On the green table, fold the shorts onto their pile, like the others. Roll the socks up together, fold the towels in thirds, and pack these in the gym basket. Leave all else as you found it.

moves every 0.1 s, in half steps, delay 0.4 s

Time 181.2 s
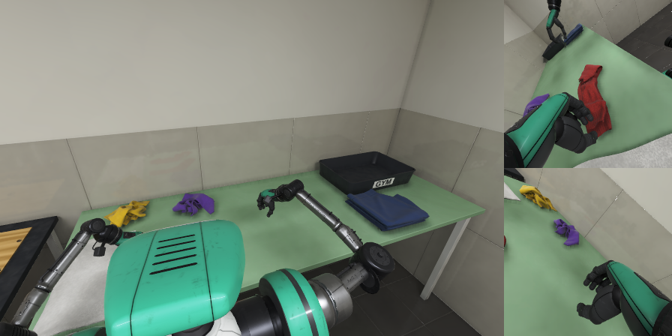C527 R517656458490599514443483581034t515522625i521572625m504571625r487572622l472574609e588639371 L397678409504600502411505455019t515470624i521436625m504436626r487436621l472434609e360654321

L433462463500464498500
L433464463500464498500
L433464463502464500500
L431462463502464500500
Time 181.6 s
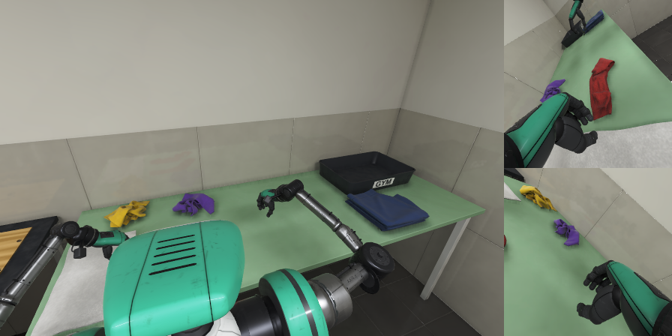C527 R517656458490599514443483581034t515522625i521572625m504571625r487572622l472574609e588639371 L384670402505600505425507434019t515470624i521436625m504436626r487436621l472434609e354649308

L435464464500466498500
L450472472500474498500
L468482483500484500500
hold
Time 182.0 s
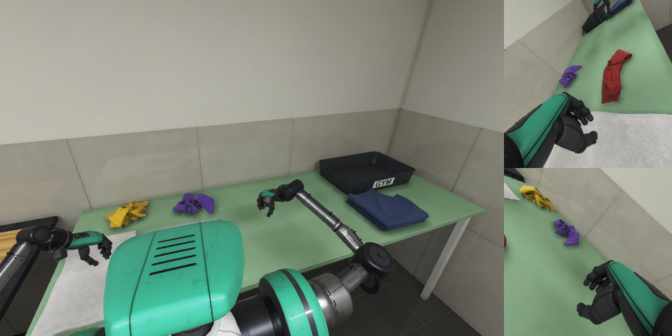C527 R517656458490599514443483581034t515522625i521572625m504571625r487572622l472574609e588639371 L370662394504600507444508417019t515470624i521436625m504436626r487436621l472434609e351643295

L496498499
hold
hold
hold
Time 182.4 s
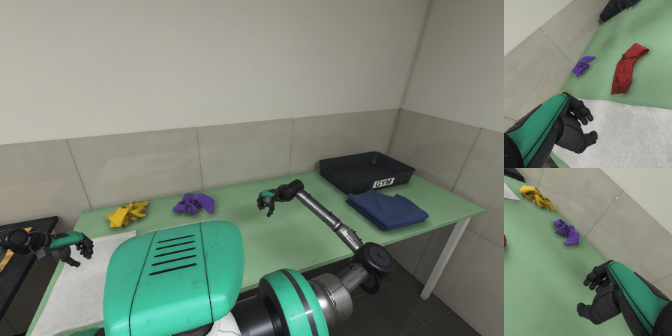C527 R517656458490599514443483581034t515522625i521572625m504571625r487572622l472574609e588639371 L361657390504600508458509409019t515470624i521436625m504436626r487436621l472434609e351638286

hold
hold
L500500500
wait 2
R486504488502496502500t500495500i500504500m500505500r500505500l500504500
R470510473503494505500i500505500
R450518456507490507500
R438522444509488509500 L500500498
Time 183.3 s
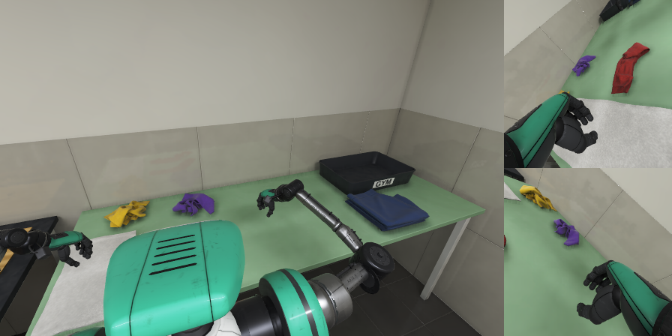C527 R517656458490599514443483581034t515522625i521572625m504571625r487572622l472574609e588639371 L361658390504600508458509409019t515470624i521436625m504436626r487436621l472434609e351638286

R431524437509486509500
R429524436511486510500
R429526438511486510500
R429526438508486511500
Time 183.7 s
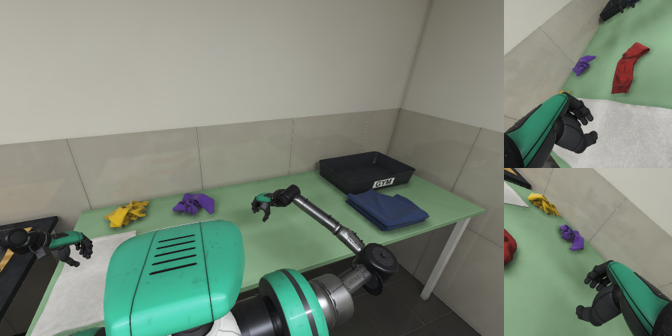C527 R509659452486598517440478577043t515518625i521576625m504576626r487577622l472578609e589638369 L361658390504600508458508409019t515470624i521436625m504436626r487436621l472434609e351638286

R429524438508486511500
R429524438509486509500
R429526436509484509500e488520514
R431526439509484509500
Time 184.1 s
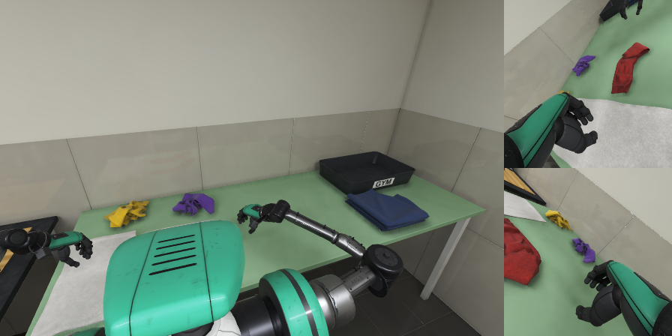C527 R494664439478595522435469569044t515518625i521576625m504576626r487577622l472578609e591636366 L361658390504600508458508409019t515470624i521436625m504436626r487436621l472434609e351638286

R430528441510486512500
R433538447510486512500
R446558467513492518500
R463574488517496521500
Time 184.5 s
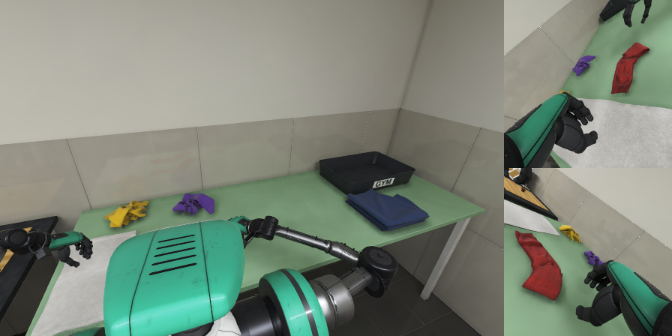C527 R480669427469592525430461560044t515518625i521576625m504576626r487577622l472578609e590640368 L361658390504600508458508409019t515470624i521436625m504436626r487436621l472434609e351638286

R480566499513498518500
R490542502508500511500
R498518502
R500506500502500502500
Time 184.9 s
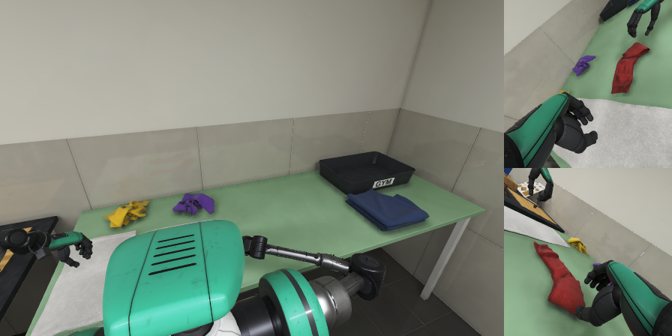C527 R467679419458586530431449551044t515518625i521577625m504576626r487577622l472578609e586649371 L361658390504600508458508409019t515470624i521436625m504436626r487436621l472434609e351638286

hold
L500500500
hold
hold
